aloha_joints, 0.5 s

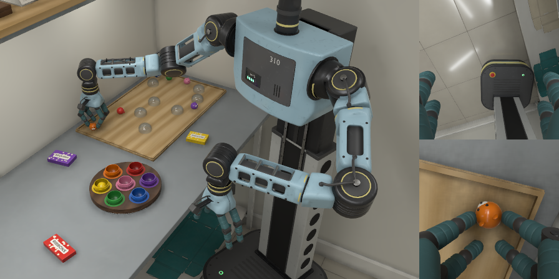R joints 7 46 19 60 39 -88 21, 364 -626 32, 0 0 -100, 57 -82 0, 25, tips 18 -20 131, 19 21 131, -19 14 130, -19 -15 130. L joints 56 45 -72 113 -114 93 -26, 411 150 135, 0 0 -100, 0 -100 0, 112, tips 19 66 131, 19 -66 131, -19 -66 131, -19 66 131. Torso joints 776. Base. Camera 986 787 1051, -52 -61 -59, -77 64 2
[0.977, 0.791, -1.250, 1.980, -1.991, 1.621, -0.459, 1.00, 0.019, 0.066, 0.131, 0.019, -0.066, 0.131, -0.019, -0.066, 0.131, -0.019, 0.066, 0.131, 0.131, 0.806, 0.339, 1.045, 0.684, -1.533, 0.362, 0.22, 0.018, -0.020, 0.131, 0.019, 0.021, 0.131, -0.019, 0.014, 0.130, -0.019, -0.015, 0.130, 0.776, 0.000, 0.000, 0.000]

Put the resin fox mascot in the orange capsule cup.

[0.977, 0.791, -1.250, 1.980, -1.991, 1.621, -0.459, 1.00, 0.019, 0.066, 0.131, 0.019, -0.066, 0.131, -0.019, -0.066, 0.131, -0.019, 0.066, 0.131, 0.103, 0.830, 0.375, 1.126, 0.703, -1.606, 0.386, 0.07, 0.018, -0.014, 0.129, 0.019, 0.011, 0.128, -0.019, 0.008, 0.128, -0.019, -0.008, 0.128, 0.776, 0.000, 0.000, 0.000]
